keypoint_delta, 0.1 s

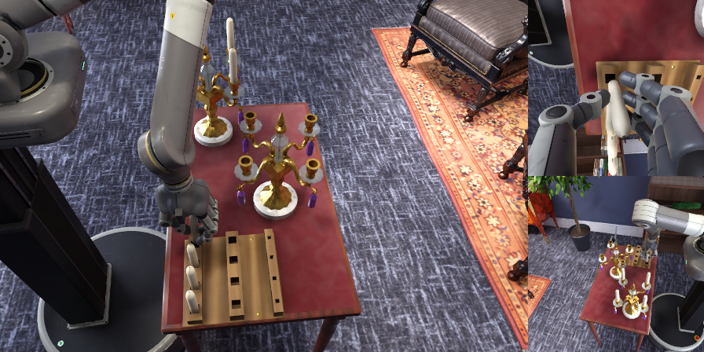R -150 811 496, 6 100 0, 100 -6 5, 14, tips 0 -20 175, 30 13 177, 0 18 179, -30 15 177. Base. Camera 917, 2 78 63, 100 -2 0

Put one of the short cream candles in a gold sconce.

R533463490514499500486501500t500503499i500500500m500495499r500500500 B500500500
